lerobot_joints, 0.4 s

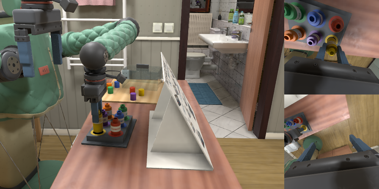R joints 10 114 6 99 116 -102 11, 557 -684 318, 0 0 -100, 0 -100 0, 110. L joints 107 -16 -94 78 107 -84 98, 584 -449 87, 1 -1 -100, 9 -100 1, 33. Torso joints 468. Camera 882 -1206 453, -18 93 -34, 98 19 1
{"right_j1.pos": 10.4, "right_j2.pos": 113.7, "right_j3.pos": 6.4, "right_j4.pos": 99.1, "right_j5.pos": 116.0, "right_j6.pos": -102.2, "right_j7.pos": 11.1, "right_grip.pos": 100, "left_j1.pos": 107.0, "left_j2.pos": -15.7, "left_j3.pos": -94.2, "left_j4.pos": 78.0, "left_j5.pos": 107.1, "left_j6.pos": -84.1, "left_j7.pos": 97.5, "left_grip.pos": 30, "t1.pos": 468.2}

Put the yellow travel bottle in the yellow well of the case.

{"right_j1.pos": 10.5, "right_j2.pos": 113.7, "right_j3.pos": 6.4, "right_j4.pos": 99.1, "right_j5.pos": 116.0, "right_j6.pos": -102.2, "right_j7.pos": 11.1, "right_grip.pos": 100, "left_j1.pos": 105.7, "left_j2.pos": -15.7, "left_j3.pos": -95.1, "left_j4.pos": 78.6, "left_j5.pos": 105.8, "left_j6.pos": -83.0, "left_j7.pos": 97.9, "left_grip.pos": 26, "t1.pos": 468.2}
